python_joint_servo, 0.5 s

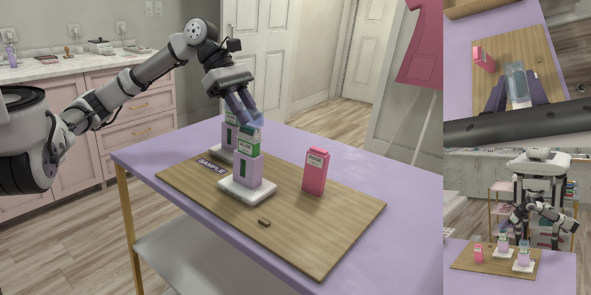R joints -55 81 58 113 65 84 26, 674 -109 207, 3 -70 -72, -100 -4 0, 31. Torso joints 579. Camera 188 -542 453, 61 65 -45, 73 -68 1
arm.servo_j([-0.959, 1.409, 1.013, 1.966, 1.135, 1.461, 0.458])
arm.gripper.move(0.031)
torso.move(0.579)

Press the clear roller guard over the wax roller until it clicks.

arm.servo_j([-0.947, 1.444, 1.049, 1.970, 1.167, 1.481, 0.443])
arm.gripper.move(0.000)
